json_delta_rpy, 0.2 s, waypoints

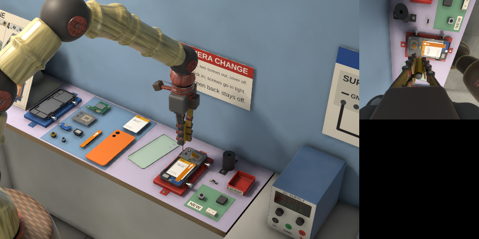R 643 -137 110, 0 0 -100, -97 -26 0, 15. Camera -438 -1000 1280, 61 49 -62, 63 -78 0

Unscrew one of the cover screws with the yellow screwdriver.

{"arm": {"position": {"x": -1.6, "y": 0.8, "z": -0.7}, "rotation": {"roll": 0.5, "pitch": 0.0, "yaw": -30.0}, "grip": 0.00}}
